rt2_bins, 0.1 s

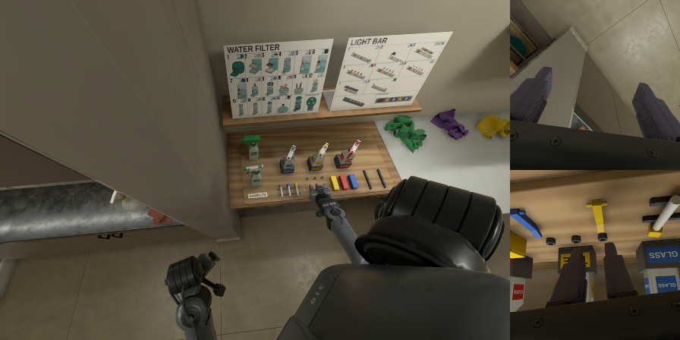R 182 -525 923, 47 -54 -70, 69 72 -9, 24. L 310 91 1148, 0 0 -100, 0 100 0, 94. Base. Head -50 65. Camera 199 -47 1886, 28 -33 -90, -77 -64 0

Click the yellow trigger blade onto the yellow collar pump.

0 129 128 127 129 127 128 190 128 128 128 128 128 128 0 128 128 128 128 128
